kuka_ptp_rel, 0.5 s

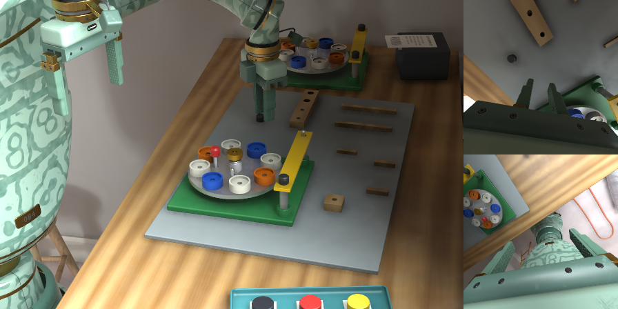R joints 137 12 -87 102 -90 113 -125, 348 12 295, 0 0 -100, 0 -100 0, 110. L joints 67 92 -58 118 124 -107 -59, 379 451 73, 0 0 -100, 87 -50 0, 30. Torso joints 268. Base. Camera 1135 -722 794, -50 70 -51, 82 57 -4

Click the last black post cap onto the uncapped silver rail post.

L: PTP_REL {A1 -2.41, A2 11.78, A3 -7.46, A4 -1.04, A5 -4.11, A6 14.96, A7 -18.18}
